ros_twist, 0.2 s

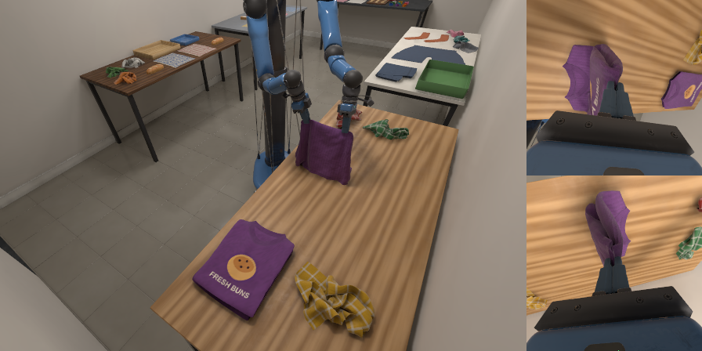R 534 -182 1086, 18 30 -94, -53 83 17, 5. L 696 -78 1086, 25 -19 -95, 48 -83 29, 4. Base. Camera 1466 -877 1798, -66 31 -68, 46 89 -4

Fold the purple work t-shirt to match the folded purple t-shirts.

right_twist: {linear: {x: -0.005, y: 0.007, z: 0.002}, angular: {x: 0.00, y: 0.00, z: 0.00}}
right_gripper: {position: 0.000}
left_twist: {linear: {x: -0.002, y: 0.006, z: 0.002}, angular: {x: 0.00, y: 0.00, z: 0.00}}
left_gripper: {position: 0.000}
cmd_vel: {linear: {x: 0.001, y: -0.006}, angular: {z: 0.00}}
